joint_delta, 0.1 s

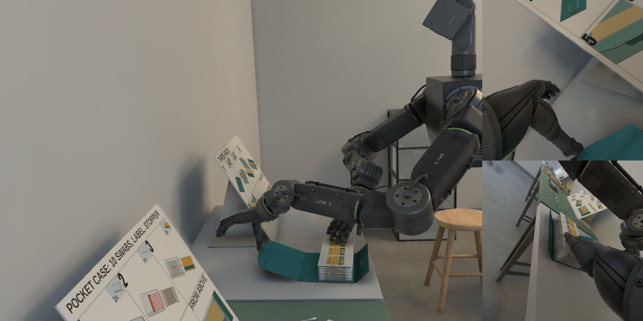R joints 57 11 -92 107 28 -56 42, 363 166 21, 6 11 -99, 45 88 13, 24, tips 47 87 62, 22 120 81, 5 127 87, -15 122 82, -34 103 71. L joints 40 40 -40 83 40 -44 15, 658 244 53, 27 -7 -96, -93 24 -28, 81, tips 11 12 101, 17 -97 99, 3 -98 100, -10 -99 97, -24 -96 80. Torso joints 701. Base. Camera 399 1532 532, 18 -96 -19, -98 -17 -7

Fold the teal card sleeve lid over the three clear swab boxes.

R506492499491517492495485t501500500i500500500m499489510r500500500 L512530509575508403538500t503511495i500500500m500500500r500500500l500500500 B500500500
